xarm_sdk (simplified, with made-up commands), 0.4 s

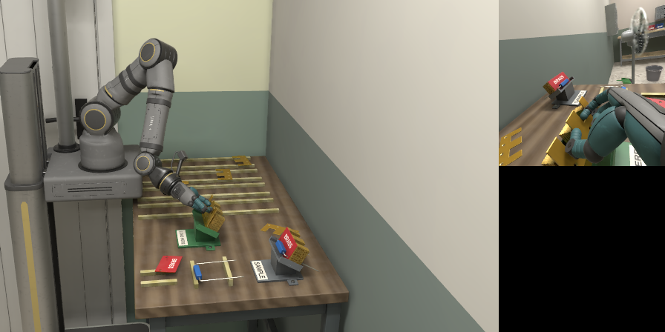R 355 -329 940, 84 -1 -55, 0 -100 1, 10, tips 14 23 91, 15 54 92, 6 38 52. Base. Camera 157 -1789 1626, 19 92 -36, 98 -19 3
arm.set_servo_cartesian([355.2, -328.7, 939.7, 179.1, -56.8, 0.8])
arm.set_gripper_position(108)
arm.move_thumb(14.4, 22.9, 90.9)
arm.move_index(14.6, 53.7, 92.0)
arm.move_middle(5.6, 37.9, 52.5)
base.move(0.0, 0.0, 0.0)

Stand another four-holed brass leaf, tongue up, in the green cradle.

arm.set_servo_cartesian([350.9, -328.6, 924.7, 178.8, -56.4, 1.0])
arm.set_gripper_position(0)
arm.move_thumb(14.4, 26.9, 88.8)
arm.move_index(15.6, 47.7, 89.0)
arm.move_middle(5.6, 37.9, 52.4)
base.move(-0.2, 0.0, 0.0)
